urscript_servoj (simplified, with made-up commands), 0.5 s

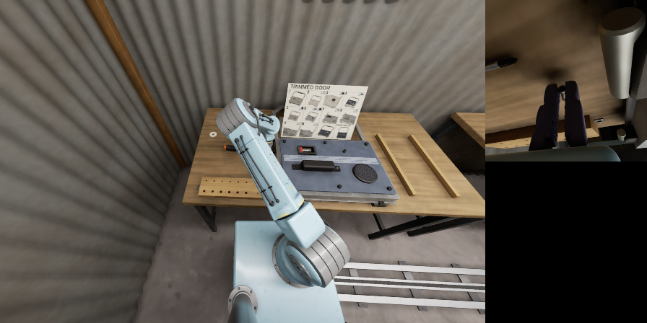R joints -36 66 -46 99 36 71 136, 540 71 24, -26 6 -96, -22 -98 0, 8. Torso joints 564. Base. Head 0 55. Camera 12 185 741, 57 0 -82, 0 -100 0
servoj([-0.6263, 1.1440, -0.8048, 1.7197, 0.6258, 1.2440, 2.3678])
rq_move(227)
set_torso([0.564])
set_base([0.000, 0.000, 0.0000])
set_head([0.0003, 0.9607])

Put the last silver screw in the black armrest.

servoj([-0.6280, 0.9467, -0.6948, 1.9219, 0.6872, 0.8188, 1.8204])
rq_move(255)
